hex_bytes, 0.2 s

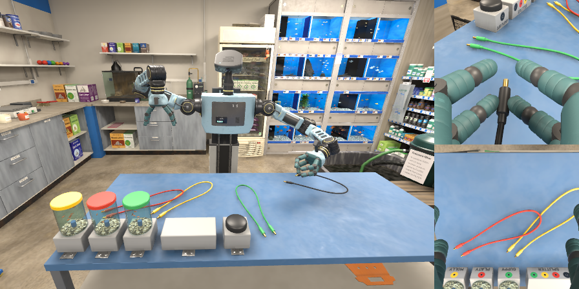R -267 244 936, 0 100 0, 100 0 4, 112, tips 19 -66 131, 19 66 131, -19 66 131, -19 -66 131. L 369 412 783, -80 33 -50, -53 0 84, 15, tips 19 15 131, 19 -16 131, -19 -14 130, -19 8 128. Base. Camera 1411, 0 35 94, 100 -1 0

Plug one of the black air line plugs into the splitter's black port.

7FE7DD80B7F780180000080080080080080080080080080080080080081080D817800800800DDF8008008008008008008008008008008008007FA5AB800
